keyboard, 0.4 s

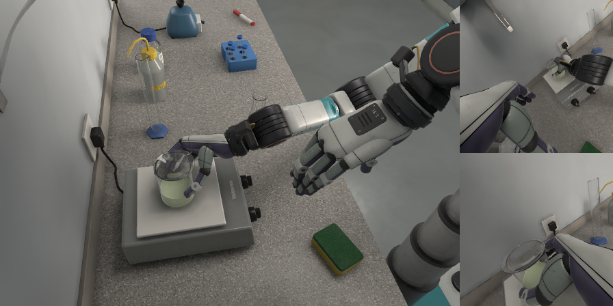R -106 558 423, -54 50 -68, -79 0 62, 64, tips 16 7 123, 21 86 123, 4 86 123, -13 83 119, -28 80 107. L 161 415 335, 0 100 0, 99 0 17, 93, tips 15 10 122, 21 -103 119, 4 -105 123, -13 -106 119, -28 -102 98. Camera 705, 1 75 67, 100 -1 0

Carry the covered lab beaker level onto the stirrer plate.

R> z4 thumb 0 -7 0 index 0 4 0 middle 0 4 0 ring 0 4 0 little 0 1 0
